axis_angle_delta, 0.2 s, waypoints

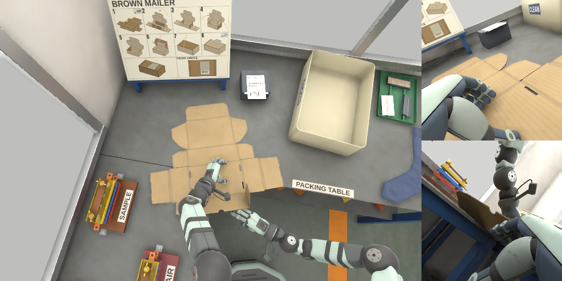R 489 81 797, 35 65 -67, 51 47 72, 77, tips 12 -6 105, 17 84 106, 3 84 106, -10 85 102. L 668 119 838, 9 -50 -86, -99 6 -13, 57, tips 16 -4 105, 18 -74 105, 4 -74 105, -10 -74 102. Base. Camera 458 185 1827, 33 -2 -94, -8 -100 0

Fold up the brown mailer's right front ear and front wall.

right position: 0.8 0.1 2.7; rotation: 0.68 -0.02 0.74 2.3; gripper: 7.8; thumb: 0.0 0.1 0.0; index: 0.0 0.0 0.0; middle: 0.0 0.0 0.0; ring: 0.0 0.0 0.0
left position: -0.2 -0.2 -1.0; rotation: 0.52 0.21 -0.83 0.8; gripper: 5.6; thumb: -0.5 -0.2 0.1; index: -0.1 0.0 0.0; middle: 0.0 0.1 0.0; ring: 0.0 0.0 0.0
base: 0.1 0.0 0.0
